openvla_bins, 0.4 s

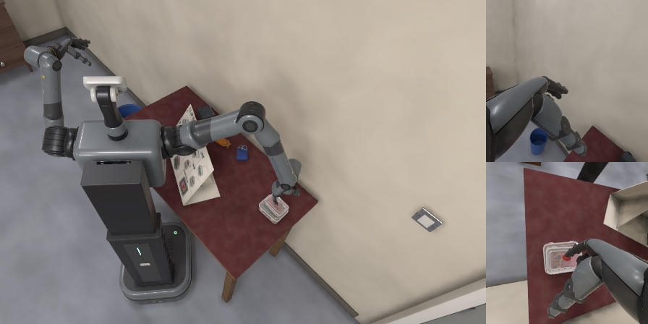R 203 167 1534, 46 48 75, -89 29 36, 68, tips 17 -13 122, 29 101 125, 6 44 75, -13 40 67. L -694 -485 1448, 65 13 75, 27 88 -39, 96, tips 17 13 122, 29 -106 123, 6 -107 125, -18 -107 121. Base. Camera 1476, 10 -57 -81

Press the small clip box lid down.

128 125 123 128 128 128 185 128 128 128 128 129 128 128 128 128 128 128 128 128 128 128 128 128 128 255 128 128 128 128 128 128 128 128 128 128 128 128 128 128 128
